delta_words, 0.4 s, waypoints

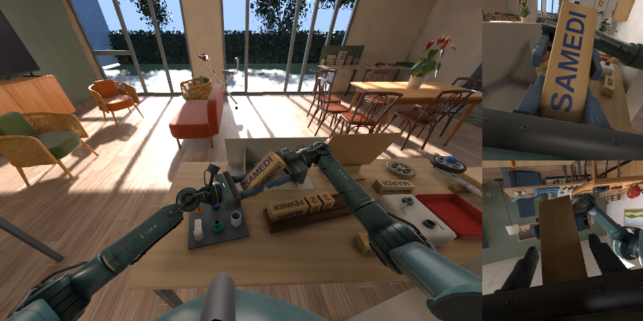R 72 345 376, -92 15 -36, 37 9 -92, 73. L 46 372 368, 92 8 39, 38 9 -92, 48. Base. Camera 585, 0 61 79, 100 0 0

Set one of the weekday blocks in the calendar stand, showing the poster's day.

R right 0 close 50 L near 1 cw 1 close 10 B500500500
